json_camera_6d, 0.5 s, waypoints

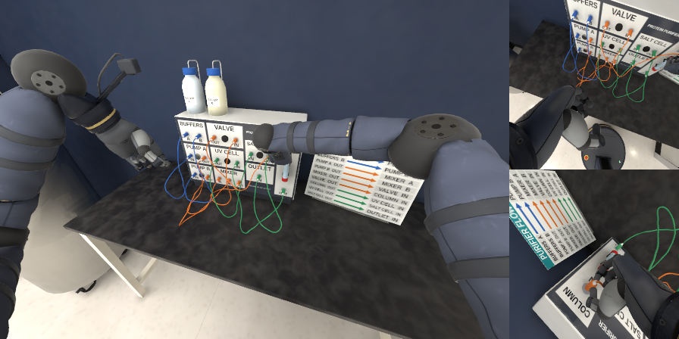R 129 -89 652, 30 -48 82, 27 87 41, 3, tips 17 33 107, 18 57 108, 6 45 63, -10 43 56, -22 42 51. L -207 -4 404, 62 75 23, 32 2 -95, 21, tips 16 -22 106, 17 -72 107, 6 -43 74, -10 -40 66, -22 -39 60. Base. Head 4 34. Camera 624, 0 -83 -56
{"right": {"position": [0.129, -0.089, 0.652], "rotation": [0.915, -0.099, -0.391, 0.269, 0.871, 0.410], "gripper": 0.003, "thumb": [0.017, 0.033, 0.107], "index": [0.018, 0.057, 0.108], "middle": [0.006, 0.045, 0.063], "ring": [-0.010, 0.043, 0.056], "little": [-0.022, 0.042, 0.051]}, "left": {"position": [-0.207, -0.004, 0.404], "rotation": [0.715, -0.662, 0.226, 0.321, 0.025, -0.947], "gripper": 0.021, "thumb": [0.016, -0.022, 0.106], "index": [0.017, -0.072, 0.107], "middle": [0.006, -0.043, 0.074], "ring": [-0.010, -0.040, 0.066], "little": [-0.022, -0.039, 0.060]}, "base": [0.000, 0.000, 0.000], "head": [0.069, 0.600]}

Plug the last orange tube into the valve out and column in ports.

{"right": {"position": [0.131, -0.083, 0.643], "rotation": [0.915, -0.098, -0.391, 0.268, 0.873, 0.408], "gripper": 0.010, "thumb": [0.017, 0.030, 0.107], "index": [0.018, 0.064, 0.108], "middle": [0.006, 0.044, 0.077], "ring": [-0.010, 0.041, 0.064], "little": [-0.021, 0.040, 0.058]}, "left": {"position": [-0.206, -0.004, 0.405], "rotation": [0.716, -0.661, 0.226, 0.322, 0.024, -0.946], "gripper": 0.021, "thumb": [0.016, -0.022, 0.106], "index": [0.016, -0.073, 0.108], "middle": [0.006, -0.044, 0.075], "ring": [-0.010, -0.040, 0.066], "little": [-0.021, -0.039, 0.059]}, "base": [0.000, 0.000, 0.000], "head": [0.066, 0.602]}
